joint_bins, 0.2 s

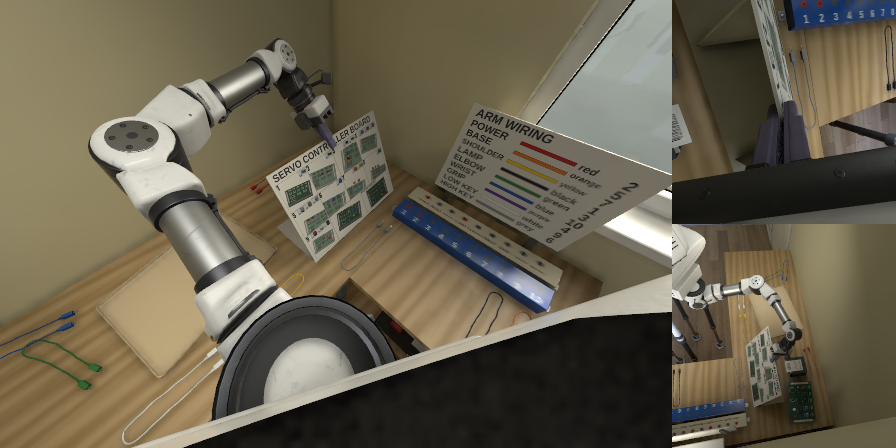R joints -34 106 96 77 41 83 15, 779 -148 298, -27 -46 -85, -74 -47 49, 3. Torso joints 687. Base. Head -15 55. Camera 240 -19 688, 55 -15 -82, -26 -97 0

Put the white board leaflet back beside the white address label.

127 123 131 131 132 123 129 1 128 128 128 128 128 128
